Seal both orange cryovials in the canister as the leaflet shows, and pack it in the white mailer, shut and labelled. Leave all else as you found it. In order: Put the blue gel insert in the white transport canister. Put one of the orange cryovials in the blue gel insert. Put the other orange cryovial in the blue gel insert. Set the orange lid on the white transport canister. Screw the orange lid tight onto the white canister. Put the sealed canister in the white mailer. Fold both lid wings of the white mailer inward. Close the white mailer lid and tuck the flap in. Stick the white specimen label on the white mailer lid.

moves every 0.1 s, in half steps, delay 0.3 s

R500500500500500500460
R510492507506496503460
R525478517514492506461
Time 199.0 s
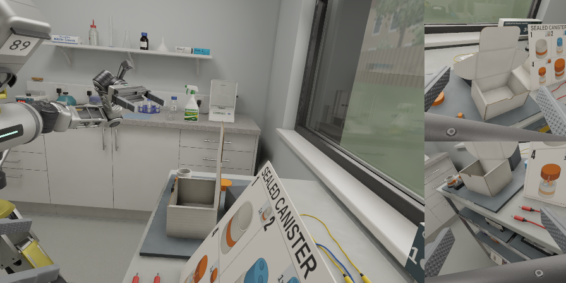C516 R440571333562530573574511433110e342586289 L455533447583524449446507416110e392561532

R538466524520490509500
R541462527521492510500
R539464526517494512500
R537470523513496510500
R529476519508498509500
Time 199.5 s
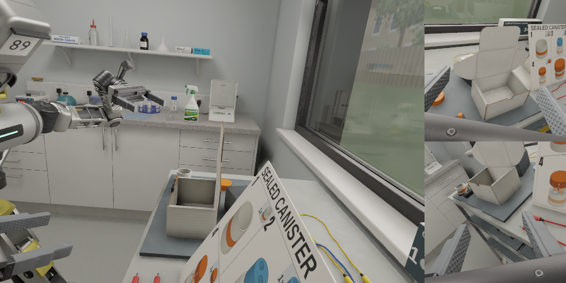C516 R446566336556525579577521439066e347581286 L455533447583524449446507416110e392561532

R524482516507500507500
R522484514504500507500
R522484514504500507500
R525484517504502510500
R529482522506502511500
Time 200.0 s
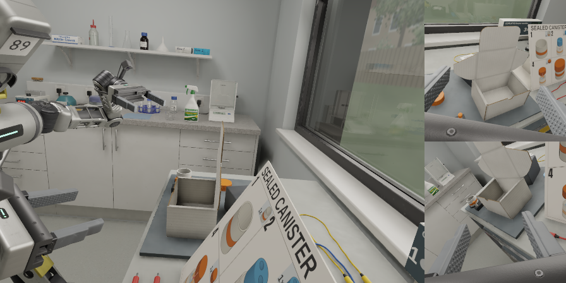C516 R454559342552521583576533444066e357569282 L455533447583524449446507416110e392561532

R535480524505502514500
R541478530504504518500
R545476534504508524500
R548476537503512528500
R552480539498516533500
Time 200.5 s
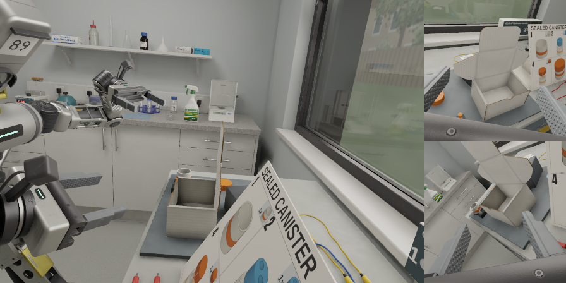C516 R462554347550523583571544445066e369570284 L455533447583524449446507416110e392561532

R555484542495518538500
R555490542490522544500
R552498542482526548500
R546508536477530548500
R539516529471532548500
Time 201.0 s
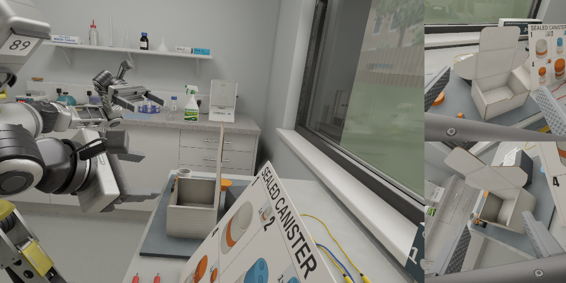C516 R476549358551540576547561437066e389567291 L455533447583524449446507416110e392561532

R529522519464530543500
R521526510461528538500
R513530502457528533500
R507530496453526529500
R504528493453524524500
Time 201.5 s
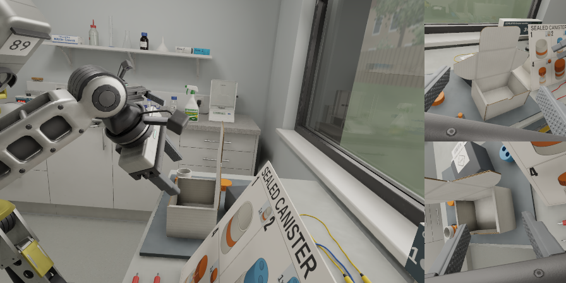C516 R486553365543577548502552415066e409551306 L455533447583524449446507416110e392561532

R502524490456522518500
R500516489462518512500
R500508492470514510500
R500504497483508505500
R501502499493502501500
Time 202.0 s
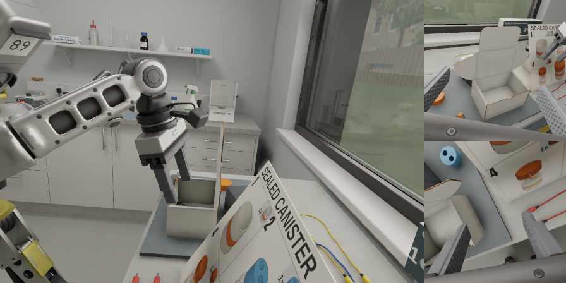C516 R488560364529596503473512404066e419539322 L455533447583524449446507416110e392561532

hold
R500500500500500500500
hold
R499496501 L500496500
R500484500e499484499 L500482500e500482500
R500466500e500466500 L500466500e500466500
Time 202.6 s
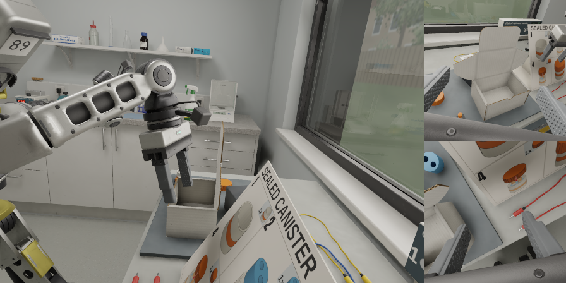C516 R488561363526596491468500405066e421537328 L455533447583524449446507416110e392561532

R500452500e500456500 L500452500e504456499
R500448500e500452503 L500448500e506454497
R500452500e500454503 L500452500e504456499
R499460501e500460500 L500460500e501460499
R500464500e501462499 L500462500e499462501
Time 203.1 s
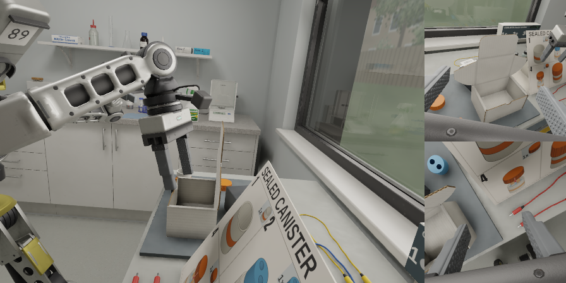C516 R488553363526596491468500405066e421530328 L455525447583524449446507416110e393555531

R500460500e500458500 L500458500e499458501
R500462500e500460500 L499462499e499460501
R500472500e500468497 L500474500e491466503
Le490480504
hold
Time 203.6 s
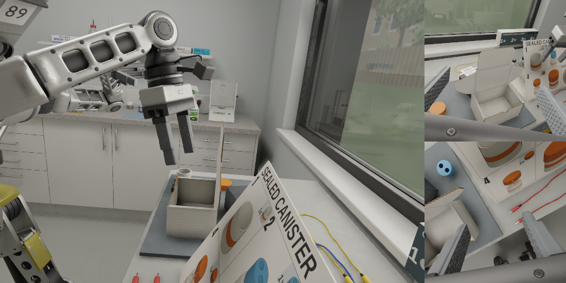C516 R488541363526596491468500405066e421519329 L455513447583524449446507416110e393544531

hold
L500498500
hold
B500500502
B500500509
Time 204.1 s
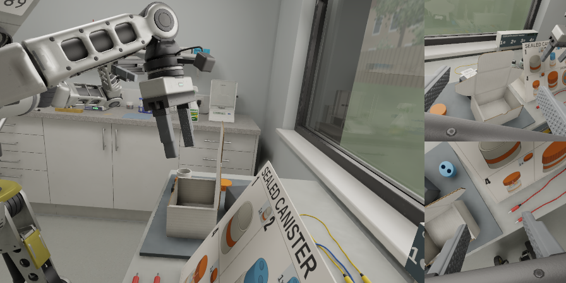C516 R488539363526596491468500405066e421515328 L455511447583524449446507416110e392539532

B500500522
R500500503 B500500537
L499500504 B500500550
R501500504 B500500561
B500500569
R500498503 B500500573
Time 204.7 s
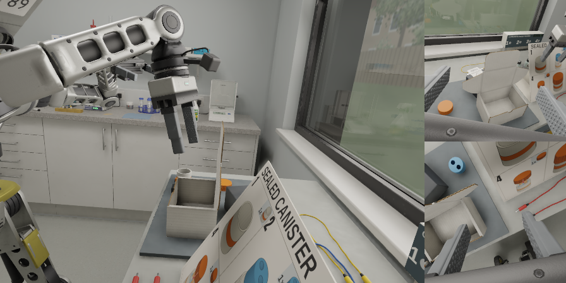C516 R490539371526596493474500403066e425515333 L452511454586524454451507413110e385539534

B500500575
B500500574
B500500570
B500500563
B500500554
